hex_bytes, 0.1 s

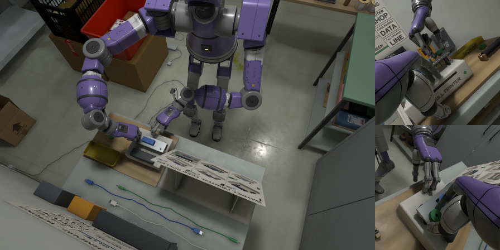R -303 977 438, -2 100 0, 100 2 -3, 17, tips 16 25 124, 15 68 126, 7 45 62, -10 42 56. L -198 1034 497, -36 85 -38, 59 52 62, 60, tips 15 -9 124, 24 -85 126, 6 -84 125, -10 -40 66. Base. Camera 1086, -5 89 45, 100 6 0

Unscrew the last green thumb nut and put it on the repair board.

800800800808808A48CC18008008008008008008008008008007F980D800800800800800800863800800800800800800800800800800800800800800800
